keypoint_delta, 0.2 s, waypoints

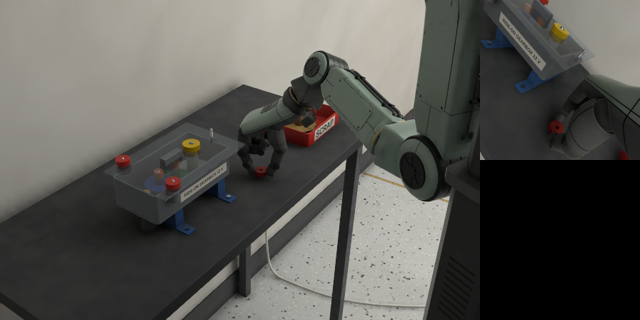R 41 703 1099, 0 100 0, -96 0 29, 10, tips 20 34 148, 21 74 150, 8 52 85, -13 48 75. Camera 1528, 0 53 85, 100 0 0

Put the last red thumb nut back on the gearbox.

R499475500490500504509500497t501510497i501490497m500500496r500500498
